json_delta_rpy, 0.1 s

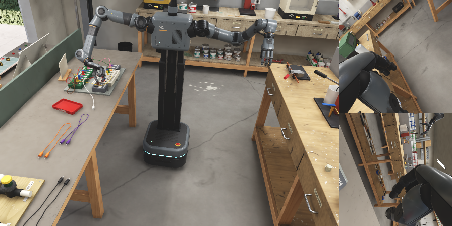R 442 -441 142, 64 27 -72, -16 96 21, 9, tips 17 29 124, 25 64 125, 6 44 75, -13 40 66. L 333 635 359, 0 0 -100, -100 0 0, 96, tips 17 13 122, 29 -106 123, 6 -107 125, -18 -107 121. Base. Camera 2081 234 1057, -82 -9 -56, -14 99 5

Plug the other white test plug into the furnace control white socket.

{"base": {"forward": 27.4, "left": 0.0, "turn_left": 0.0}}
